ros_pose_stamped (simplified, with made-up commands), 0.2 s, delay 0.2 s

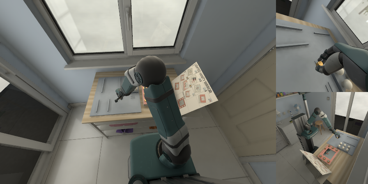R 507 280 833, 0 0 -100, 86 51 0, 15, tips 15 32 124, 22 62 125, 4 62 125. Base. Head -5 52. Camera 15 166 1528, 61 -6 -79, -9 -100 0
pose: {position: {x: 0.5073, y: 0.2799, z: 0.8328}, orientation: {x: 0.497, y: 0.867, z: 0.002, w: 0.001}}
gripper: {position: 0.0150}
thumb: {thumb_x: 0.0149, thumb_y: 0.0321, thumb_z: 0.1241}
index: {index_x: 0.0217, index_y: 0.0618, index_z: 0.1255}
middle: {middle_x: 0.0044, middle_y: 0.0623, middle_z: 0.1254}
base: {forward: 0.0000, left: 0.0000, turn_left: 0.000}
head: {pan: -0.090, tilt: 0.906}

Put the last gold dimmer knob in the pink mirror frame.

pose: {position: {x: 0.4917, y: 0.1512, z: 0.8408}, orientation: {x: 0.591, y: 0.807, z: -0.002, w: 0.000}}
gripper: {position: 0.0003}
thumb: {thumb_x: 0.0160, thumb_y: 0.0451, thumb_z: 0.1201}
index: {index_x: 0.0207, index_y: 0.0548, index_z: 0.1225}
middle: {middle_x: 0.0044, middle_y: 0.0573, middle_z: 0.1234}
base: {forward: 0.0000, left: 0.0000, turn_left: -0.001}
